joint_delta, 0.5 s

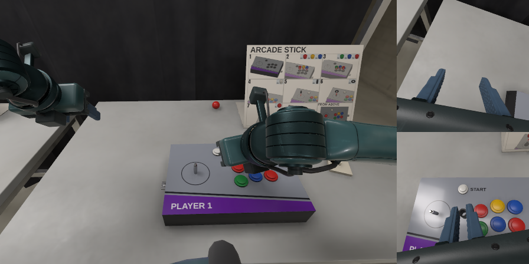R joints 83 33 -80 133 -130 88 74, 413 -34 147, 60 25 -76, 39 -92 0, 13. L joints 70 76 -52 133 -116 93 64, 436 329 200, 59 15 -79, 24 -97 0, 60. Torso joints 368. Base. Camera 113 9 455, 76 9 -65, 11 -99 0

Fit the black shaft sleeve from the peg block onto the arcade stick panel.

R492422472464499418420487 L497501498501497496501500 T502 B500500500
